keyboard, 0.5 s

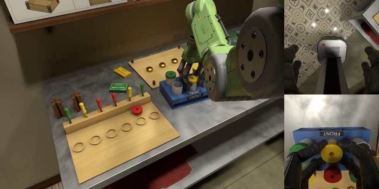R 169 457 636, 0 100 1, -94 0 -33, 16, tips 20 -15 145, 18 17 145, -18 17 145, -18 -17 146. L -199 335 66, 0 100 0, 39 0 92, 126, tips 18 74 147, 18 -74 147, -18 -74 147, -18 74 147. Base. Camera 554, -4 63 77, 100 6 0

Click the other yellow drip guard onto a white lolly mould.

R> r7 w2 z17 thumb 0 -13 1 index 0 14 1 middle 0 14 2 ring 0 -14 1 L> w2
